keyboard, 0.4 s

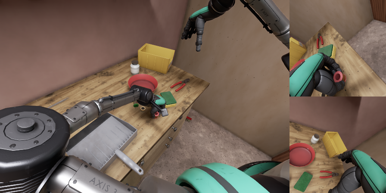R 199 199 526, 0 100 0, -24 0 97, 96, tips 15 -12 123, 21 106 124, 4 106 125, -13 107 122, -28 104 102. L 90 509 394, -1 100 1, -72 0 -69, 21, tips 15 -28 124, 21 -64 125, 4 -64 125, -12 -59 122, -28 -61 109. Camera 539, 5 70 71, 100 -6 0

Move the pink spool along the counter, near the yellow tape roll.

L> f8 x15 thumb 0 2 0 index 0 -1 0
